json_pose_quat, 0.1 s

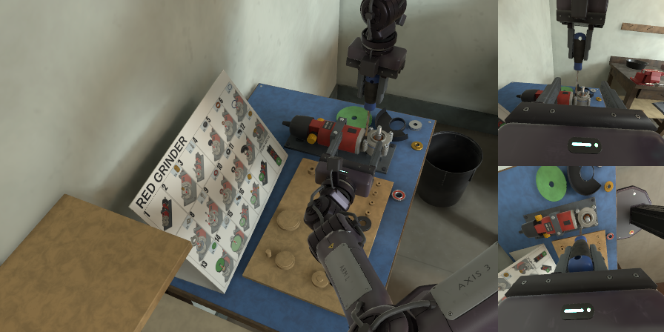R 422 -174 227, 1 5 -100, -99 14 -1, 33. L 412 -54 192, 0 -100 1, -100 0 0, 75. Base. Camera 269 607 898, 36 -55 -75, -90 -43 -12
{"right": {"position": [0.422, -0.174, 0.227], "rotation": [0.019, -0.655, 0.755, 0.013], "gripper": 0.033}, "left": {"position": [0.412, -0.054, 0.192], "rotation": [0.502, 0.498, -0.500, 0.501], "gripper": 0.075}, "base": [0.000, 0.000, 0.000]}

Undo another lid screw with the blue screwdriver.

{"right": {"position": [0.422, -0.175, 0.227], "rotation": [0.022, -0.453, 0.891, 0.009], "gripper": 0.000}}
